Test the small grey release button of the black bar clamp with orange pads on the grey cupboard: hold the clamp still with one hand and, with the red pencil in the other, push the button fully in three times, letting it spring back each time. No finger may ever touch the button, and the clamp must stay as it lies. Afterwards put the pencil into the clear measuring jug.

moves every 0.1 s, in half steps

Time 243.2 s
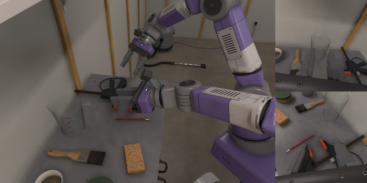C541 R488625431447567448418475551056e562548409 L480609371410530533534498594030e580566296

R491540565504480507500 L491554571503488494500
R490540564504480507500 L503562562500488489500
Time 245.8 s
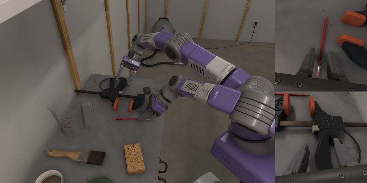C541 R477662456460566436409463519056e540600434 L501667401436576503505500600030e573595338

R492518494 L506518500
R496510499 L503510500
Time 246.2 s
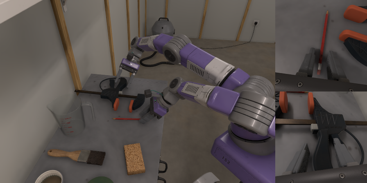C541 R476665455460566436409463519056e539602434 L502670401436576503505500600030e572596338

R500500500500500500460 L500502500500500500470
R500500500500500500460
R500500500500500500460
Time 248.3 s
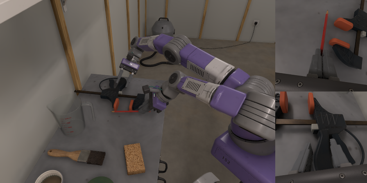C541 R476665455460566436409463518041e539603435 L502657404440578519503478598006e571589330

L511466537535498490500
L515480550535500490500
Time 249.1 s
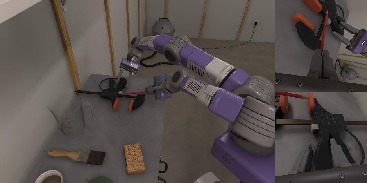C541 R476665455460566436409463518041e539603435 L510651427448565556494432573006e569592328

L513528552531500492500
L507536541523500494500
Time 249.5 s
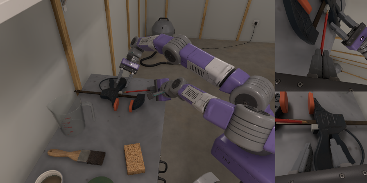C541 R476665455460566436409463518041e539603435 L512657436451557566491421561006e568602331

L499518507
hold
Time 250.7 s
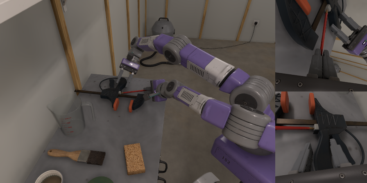C541 R476665455460565435409462518041e539603435 L508660439452555568490419558006e569605336

hold
hold
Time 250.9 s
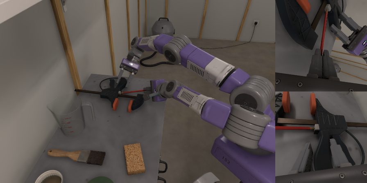C541 R476665455460565435409462518041e539602435 L508660439452555568490419558006e569606336

hold
L492500494
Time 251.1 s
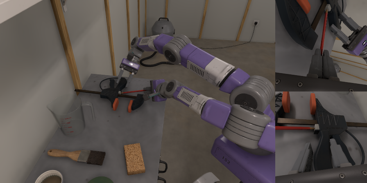C541 R476665455460565435409462518041e539602435 L508660439452555568490419558006e569606336

R504502499501498499500 L499500493
R500502500501500499500 L507500493
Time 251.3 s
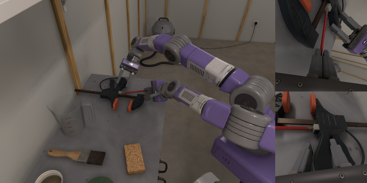C541 R476665455460565435409462518041e539602435 L509660439451555568490419558006e569605335

R499502501501502499500 L513498493
L510500496
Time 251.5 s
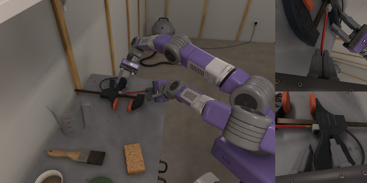C541 R476665455460566436409463518041e539602434 L510660438450555567490419558006e569604334

L503502500
L490502501
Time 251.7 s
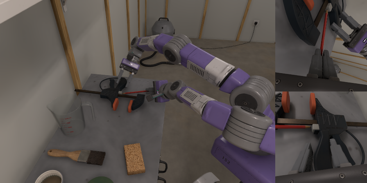C541 R476665455460566436409463518041e539602434 L510660438450555567490419558006e569605334

R499502501500500500500 L482500504
R503502500500498500500 L482500504
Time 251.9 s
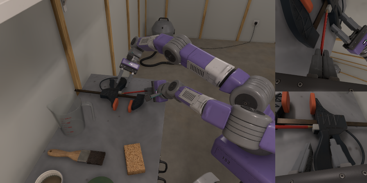C541 R476665455460566436409463518041e539602434 L508660439450555567490419558006e569605335

R504502499 L483498503500500500500
R507502499500496500500 L483498500
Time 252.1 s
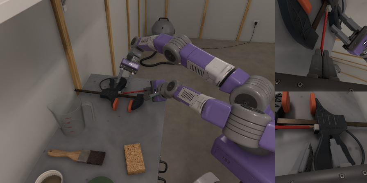C541 R476665455460566436409463518041e539602434 L508660439451555567489420558006e569605336

R508502497 L484500499
L486500497
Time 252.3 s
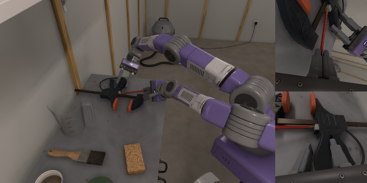C541 R476665455460565436409463518041e539602434 L508661439452556568489420558006e570605336

hold
hold
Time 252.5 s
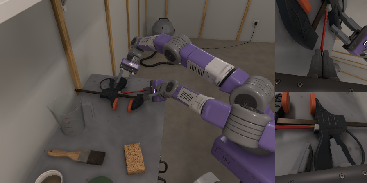C541 R476665455460565436409463518041e539602434 L508660439452556568489420558006e569605336

R507502499 L493498496
R504502499 L500498494
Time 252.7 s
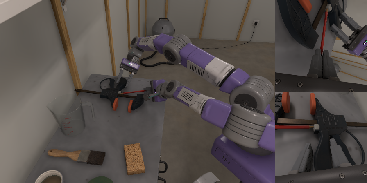C541 R476665455460565436409463518041e539602434 L508660439452555568489420558006e569605336

R503502500500500500500 L510498493
R499502501500502500500 L514500494
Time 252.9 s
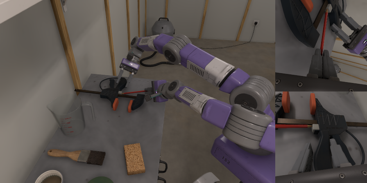C541 R476665455461565436409463518041e539602435 L509660438450555567490419558006e569604335

L511500497
L504500501
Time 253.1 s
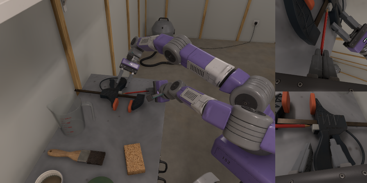C541 R476665455461566436409463518041e539603435 L511660438450555567490419558006e569604334

L490502501
R500502500501500501500 L482502501
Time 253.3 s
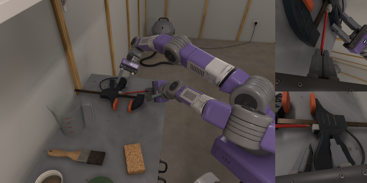C541 R476665455461566436409463518041e539602435 L509660438450555567490419558006e569604334

R503502500 L482500504
R504502499500496500500 L483498503
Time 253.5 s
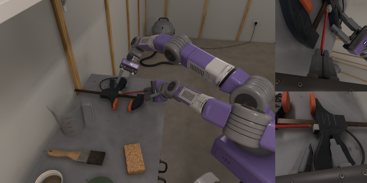C541 R476665455460566436409463518041e539602434 L508660439451555567489419558006e569604336

R507502499 L483498500
L483496500
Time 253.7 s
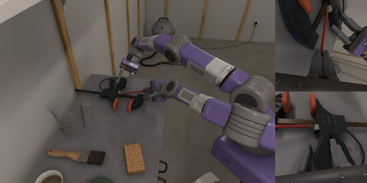C541 R476665455461565435409463518041e539602435 L508661439452556567489420558005e570605336

hold
L486498497
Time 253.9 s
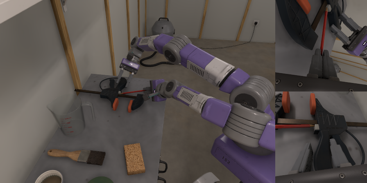C541 R476665455461565435409463518041e539602435 L507660439452556568489420558006e570605337

hold
hold
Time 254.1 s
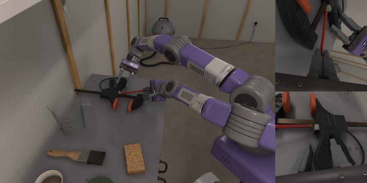C541 R476665455461565435409463518041e539602435 L507660439452556568489419558006e570605337

L494500494
R504502499 L501500493e501486499
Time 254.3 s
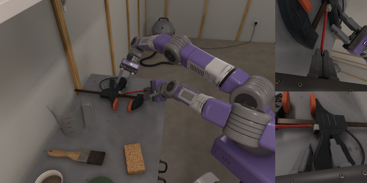C541 R476665455461565435409463518041e539602435 L508660439452555568489419558006e570605336

R503502500501500501500 L507500493
R499502501501502501515 L514498494
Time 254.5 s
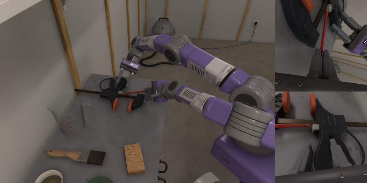C541 R476665455460565435409463518041e539602435 L509660439451555567490419558005e570603336

L513492496
L508488497499500501500
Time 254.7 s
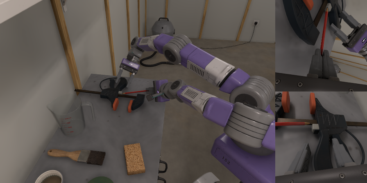C541 R476665455460566436409463518056e539602435 L511659438450555567490419558005e569602335

L503484492496500507500
L499482484494500514500
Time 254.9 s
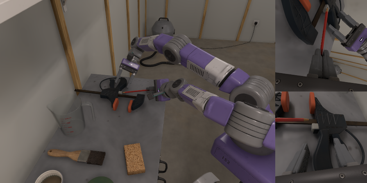C541 R476665456460566436409463519056e539602434 L511657437448554566493420560005e569601333

L489482477493502521500
R500498500 L482488470490502527500
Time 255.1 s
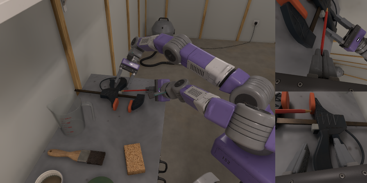C541 R476665455460565436409462519056e539602434 L510656435445552565498421562005e568600331

R503490503 L476492467490500530500
R508478503 L475492466490500533500
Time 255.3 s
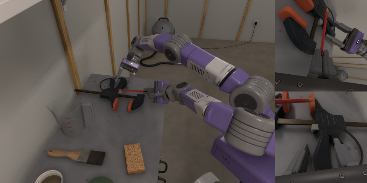C541 R476664456460565436409462519056e539601434 L507655431439548563507424565005e567600328

R513464499499502496500 L472488463490502533500
R514450492496504493500 L466484457489502531500
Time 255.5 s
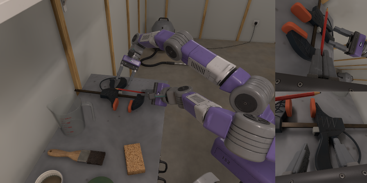C541 R478659455460566436409464520056e540598434 L503653426433541562519430568005e566602325

R510442479493508487500 L459482450489502531500e493498467
R504438465490512482500 L456482445489500531500
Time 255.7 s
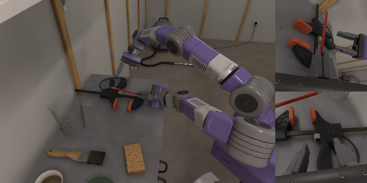C541 R479652453461566435408470525056e540591432 L498651420429536560528436571005e565601321

R497434452486516477500 L455480443489500531500
R493434445483518475478 L452478443490500533500
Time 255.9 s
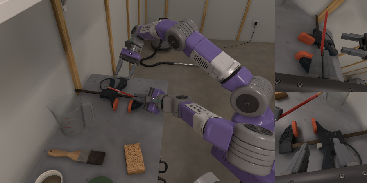C541 R479645447463565434407480532056e540584428 L493649414425529559535443574005e565602317

R487438439483518475500 L453478445490502533500
R482442433485518473500 L455478443489502531500
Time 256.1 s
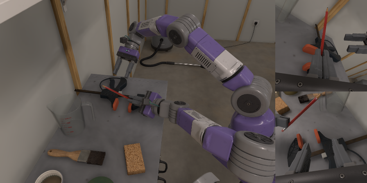C541 R477638440465565433409492540042e540578424 L488646408422522558543451576005e564604312

R476444431485518473500 L453478442489500531500
R470448428483518475500 L455478443489500531500e499510465
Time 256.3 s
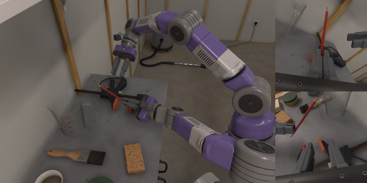C541 R474632432466564431412503546034e540573419 L483644401420515557548460578005e563605308

R469450426483518475500 L456478445489502531500
R469450426485518473500 L455476446489502531500
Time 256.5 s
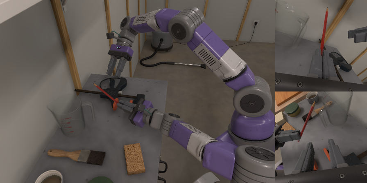C541 R471627424468563429416515552034e540569415 L478641395419508558553469579005e563607304

R470452425483518472500 L458478449490500530500
R469452426483518475500 L466482455491500525500
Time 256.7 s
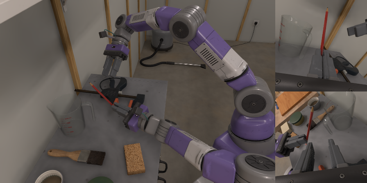C541 R468623417469562428420525555034e540566412 L475639391418503557555476580005e563609301

R468454428483520475500 L476488467494502520500
R469458429483518475500 L484492479496502513500
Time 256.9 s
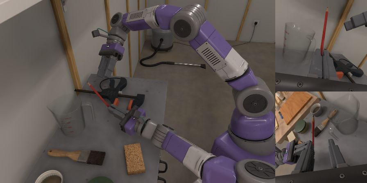C541 R464616407470560426430539560034e540564409 L471638386419498558558484580005e563612298

R473472436486516477500 L493496490
R479488448489514480500
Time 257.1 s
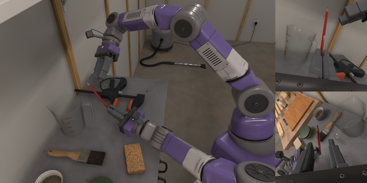C541 R461614400471559425437547562034e540563406 L471637386419497558558485580005e563613297

R487500465492510486500 L499500501
R493506479493506493500
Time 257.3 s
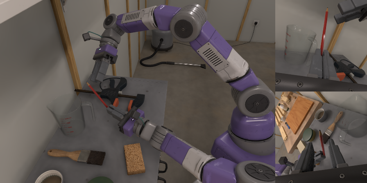C541 R460614397471558424441552562034e539563404 L471637386419497558558485580005e563613297

R496504490 L500500500
hold
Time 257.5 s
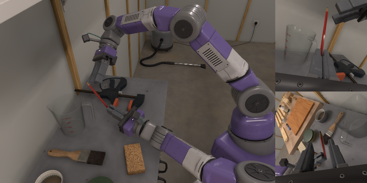C541 R459614396471558424442553562034e539563404 L471637386419497558558485580005e563613297

R500500500
hold
R500502500
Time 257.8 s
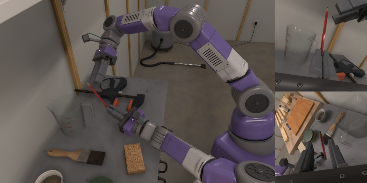C541 R459614396471558424442553562034e539563404 L471637386419497558558485580005e563613297

R497506494501500499500
R494510489501500496500
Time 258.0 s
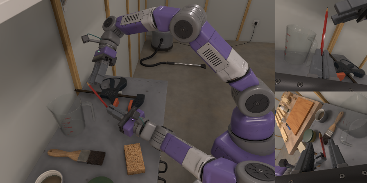C541 R459615395472558424442553562034e539563404 L471637386419497558558485580005e563613297

R490516482500502494500
R489522477500502494500
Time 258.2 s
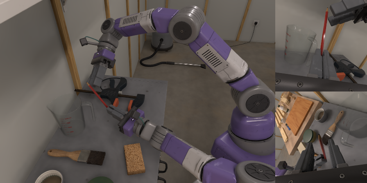C541 R458617394472559424443554562034e538564403 L471637386419497558558485580005e563613297

R490520479500502494500
R493516482
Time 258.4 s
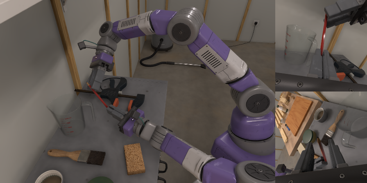C541 R457619391473559424445555563034e537564402 L471637386419497558558485580005e563613297

R496512487
R496506493
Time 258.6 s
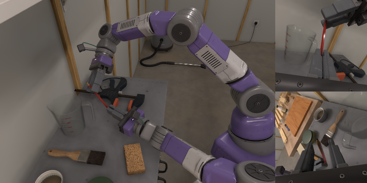C541 R456620390473559424445555563034e536565402 L471637386419497558558485580005e563613297

R497502497
hold
R500500500500500500466
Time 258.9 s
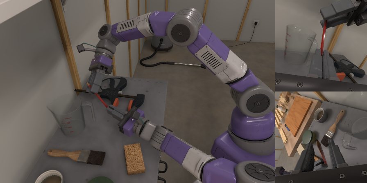C541 R456621389473559424445555563034e536565402 L471637386419497558558485580005e563613297

hold
hold
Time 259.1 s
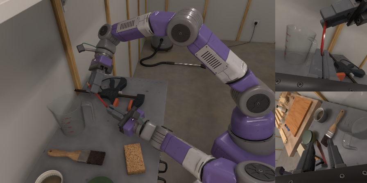C541 R456621389473559424445555563030e536565402 L471637386419497558558485580005e563613297

hold
hold
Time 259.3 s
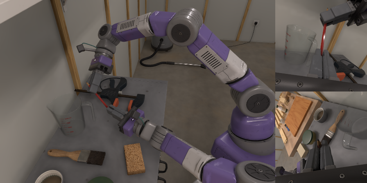C541 R456621389473559424445555563007e536565402 L471637386419497558558485580005e563613297

hold
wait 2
L500500500500500500521
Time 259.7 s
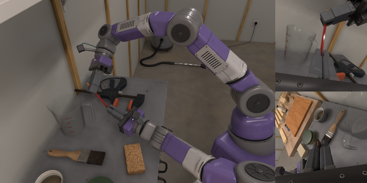C541 R456621389473559424445556563006e536565402 L471637386419497558558485580005e563613297

hold
hold
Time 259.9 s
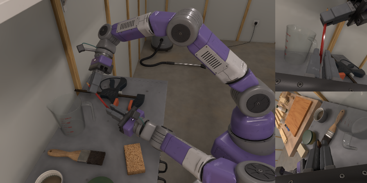C541 R456621389473559424445555563006e536565402 L471637386419497558558485580012e563613297

hold
hold
hold
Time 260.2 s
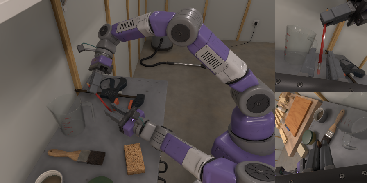C541 R456621389473559424445555563006e536565402 L471637386419497558558485580026e563613297

R499494499501500501500 L506500497
R496482499504500504500 L516502490
